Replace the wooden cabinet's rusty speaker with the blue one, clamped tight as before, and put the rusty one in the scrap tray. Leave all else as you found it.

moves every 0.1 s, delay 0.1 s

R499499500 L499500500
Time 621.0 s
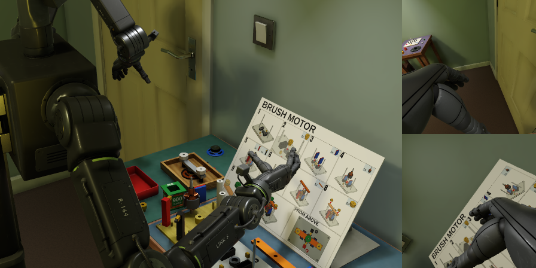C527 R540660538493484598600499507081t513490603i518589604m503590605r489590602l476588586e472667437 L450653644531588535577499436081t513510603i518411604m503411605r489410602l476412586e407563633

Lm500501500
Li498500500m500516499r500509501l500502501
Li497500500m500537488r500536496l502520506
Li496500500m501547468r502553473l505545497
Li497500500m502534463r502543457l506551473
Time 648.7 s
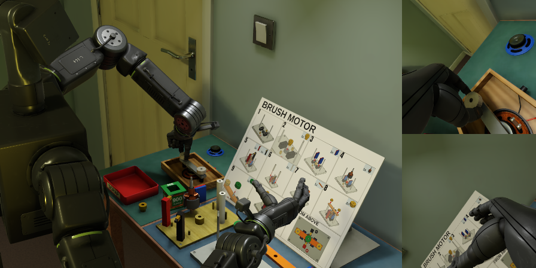C527 R540659505498484599600499502081t513490603i518589604m503590605r489590602l476588586e471682406 L486709625500600500536500407011t515476604i512444605m506462553r491464547l482465543e434622618

L499497500500503500500t499500500i500499500
L499497500500508500500t499501500i500499500
L499498500500522500500t500502500i500499500e490492504
L499499500500537500500t500502500i500498500
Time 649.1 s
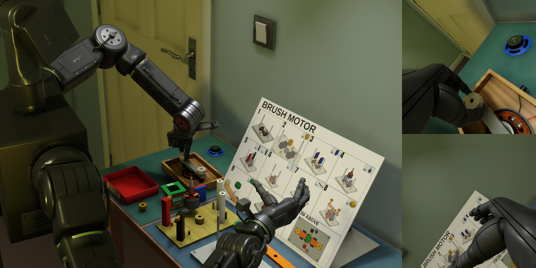C527 R540659505498484599600499502081t513490603i518589604m503590605r489590602l476588586e471682406 L486708625500600500531500405014t514478604i512442605m506462553r491464547l482465543e433621618

L499500500500553500500t500505500i500496500m500500501r500501501l500500501e465498517
L499500499499562500500t499505500i500496500m500501504r500501503l500501503e446514526
L499500499499568500500m500500505l500501502e430531530
L499499499500570499500t499502500m500500505r500501505l501502504e425539526
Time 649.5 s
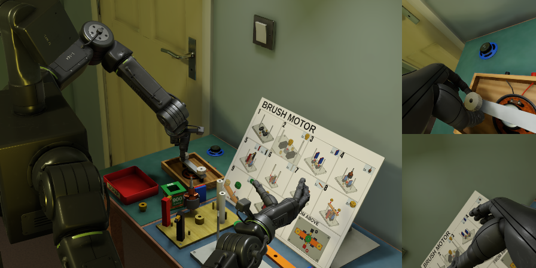C527 R540659505498484599600499502081t513490603i518589604m503590605r489590602l476588586e471682406 L486708625499600500484500401019t514482604i512439605m506462554r491465548l482465544e424620623

L499499501500571499500i500499500m500500505l500500503e426538519
L498498502501570498500r500500503e440528510
L498498502501566498500m500501503r500500503l500500501
L498498502500562498500r500500502l500500501e477503501
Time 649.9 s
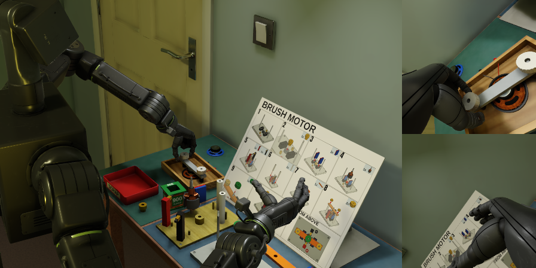C527 R540659505498484599600499502081t513490603i518589604m503590605r489590602l476588586e471682406 L486709625497600499414497449022t513484604i512437605m506463561r491466553l481466548e402631630

L500498502500557498500
L501497503499553498500r500500501e497509501
L502497503499552498500l501500501
L501498501499557498500
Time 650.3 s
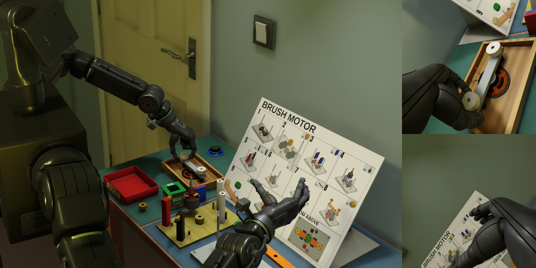C527 R540659505498484599600499502081t513490603i518589604m503590605r489590602l476588586e471683406 L485709625497600501400497509021t513484604i512437605m506464562r491466555l481466549e396632630

L501498499499563498500
L502497497498568498500l500501500
L502497497497564498500
L501497497497545498500l500501501
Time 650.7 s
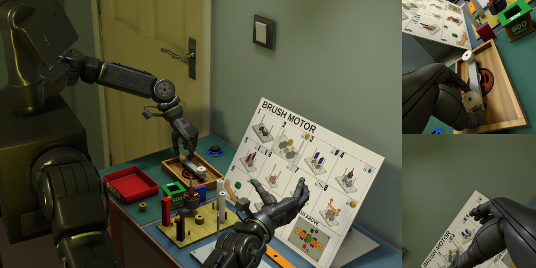C527 R540659505498484599600499502081t513490603i518589604m503590605r489590602l476588586e471683406 L486708626498600502428497570021t513484604i512437605m506464562r491466556l482467549e402639630

L500498498498525498500
hold
hold
hold
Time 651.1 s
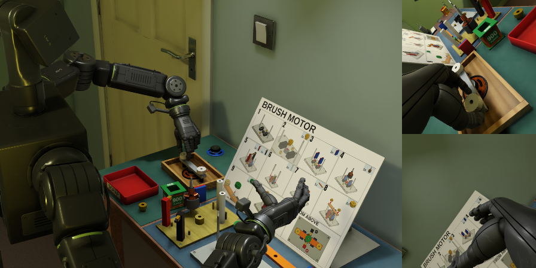C527 R540659505498484599600499502081t513490603i518589604m503590605r489590602l476588586e471683406 L486708625500600500453501588021t513484604i512437605m506464562r491466556l482467550e410642628

hold
Li500501500
L500500499501499500500t499496500i500505500
hold
L499499500500498500500t499496500i500505500
L499499500500495500500t500496500i500505500
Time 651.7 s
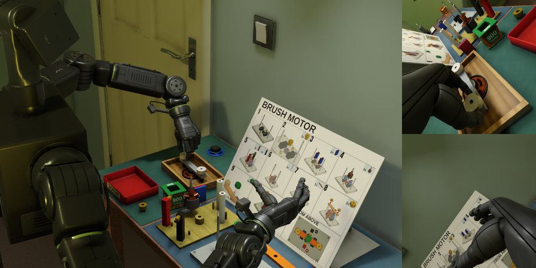C527 R540659505498484599600499502081t513490603i518589604m503590605r489590602l476588586e471683406 L486708625500600500452500588017t512481604i512440605m506464562r491466556l482467550e410642628

L499499500500490500500
L499500499500476500500t500496500i500501500
L499501499501460500500i501505499e472490505
L498501500501446500500t502490498i502512497m500500498r500500498l501500498
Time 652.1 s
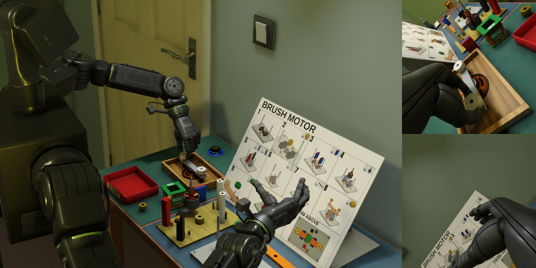C527 R540659505498484599600499502081t513490603i518589604m503590605r489590602l476588586e471683406 L486708625500600500443500582013t512479604i512443605m506464562r491466556l482467550e407642629

L498501500501439500500t503483495i503518494m500500497
L498501499500439499500t503483494i503520493r500500497
L498501498499442498500m500500497l501500498
Re500500500 L498501497499443498500t502485495r500500498e487502500
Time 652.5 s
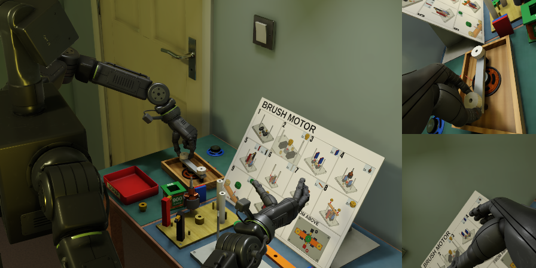C527 R540659505498484599600499502081t513490603i518589604m503590605r489590602l476588586e471683406 L486708626497600502409497542010t512476604i513444605m506464560r492466554l482467549e397637630

L498501498500440498500m500500497r500500498l500500498
L499500499501436498500i502519494r500500498l500500498
L500500501502433498500
L500500501502432498500i503519494m500500498r500500498l500499498e532508498
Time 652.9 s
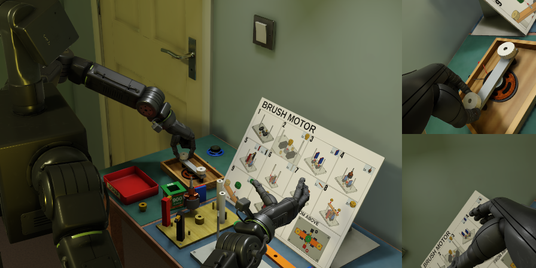C527 R540659505498484599600499502081t513490603i518589604m503590605r489590602l476588586e471683406 L485709625497600499405497470010t511476604i512444605m506464556r492466551l482467546e395637630

L500500501502431498500
L500501499502432499500e554494493
Re500500500 L500501498502433500500m500499498r500499498l500499499e570469486
L499501499502434501500e581448475
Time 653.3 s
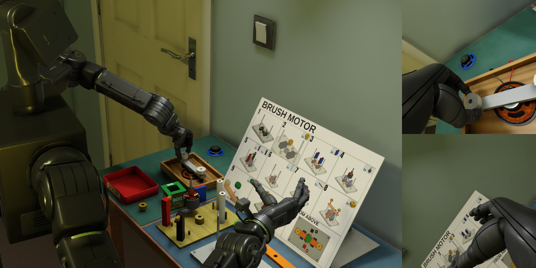C527 R540659505498484599600499502081t513490603i518589604m503590605r489590602l476588586e471683406 L486709625500600498450498413010t512477604i512445605m506464554r492467549l482466544e406640629

L498499501502433502500e581443466
L498498502503442502500e568455464
L498498502503460501500
hold
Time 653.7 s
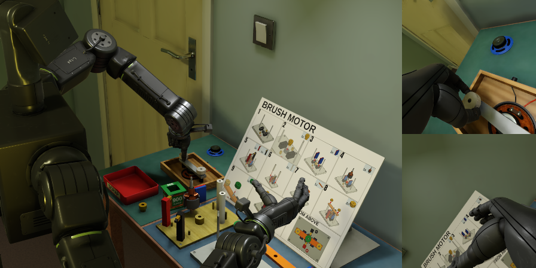C527 R540659505498484599600499501081t513490603i518589604m503590605r489590602l476588586e471683406 L486709625500600498518498402010t512476603i512443605m506463553r492466548l482466543e429624621

hold
hold
hold
L499499500t503486496i503514495r500499500
